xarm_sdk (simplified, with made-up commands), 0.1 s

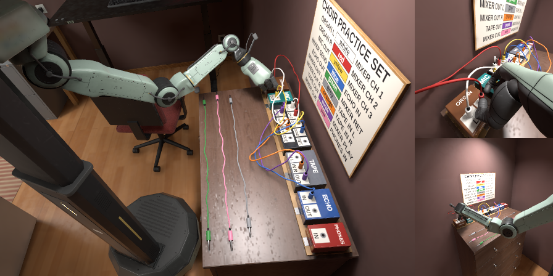R 598 -573 71, 37 -39 -84, -72 -69 0, 7, tips 24 38 128, 24 74 129, 8 54 76, -14 51 67. Base. Camera -319 -712 797, 57 32 -76, 36 -92 -12
arm.set_servo_cartesian([598.5, -572.8, 71.2, 179.9, -32.8, -46.2])
arm.set_gripper_position(51)
arm.move_thumb(23.7, 38.0, 128.0)
arm.move_index(24.0, 73.9, 128.9)
arm.move_middle(8.2, 54.1, 75.5)
arm.move_ring(-13.9, 51.5, 67.3)
base.move(0.0, 0.0, 0.0)

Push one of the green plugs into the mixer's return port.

arm.set_servo_cartesian([589.1, -563.6, 83.9, 179.9, -32.8, -46.1])
arm.set_gripper_position(63)
arm.move_thumb(22.8, 36.8, 127.9)
arm.move_index(23.6, 76.2, 129.5)
arm.move_middle(8.2, 53.1, 82.1)
arm.move_ring(-13.8, 49.0, 74.4)
base.move(-0.1, 0.0, 0.0)
